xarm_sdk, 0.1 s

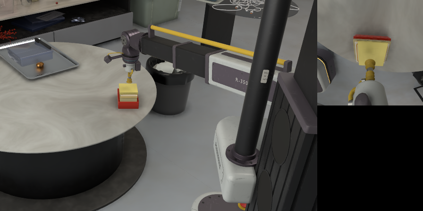R 662 492 99, 0 0 -100, 91 41 0, 40. Camera -885 429 935, 85 -4 -52, 0 -100 7
arm.set_servo_cartesian([661.9, 491.7, 98.9, 179.8, -0.1, 114.1])
arm.set_gripper_position(850)

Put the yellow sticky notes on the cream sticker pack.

arm.set_servo_cartesian([646.3, 479.9, 145.8, 179.8, -0.1, 114.2])
